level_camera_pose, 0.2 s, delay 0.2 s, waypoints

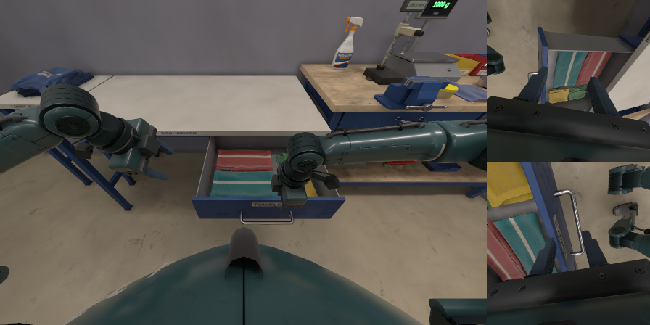R 115 420 252, -1 100 9, 0 9 -100, 42. L -208 311 299, 24 90 35, 2 -37 93, 64. Base. Head 0 46. Camera 1256, 0 72 70, 100 0 0
R529605313499600509500509400042 L448578325524590535502463593064 B500500500 E500500

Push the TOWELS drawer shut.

R533614303499596526499526404039 L448578325525591534502464593064
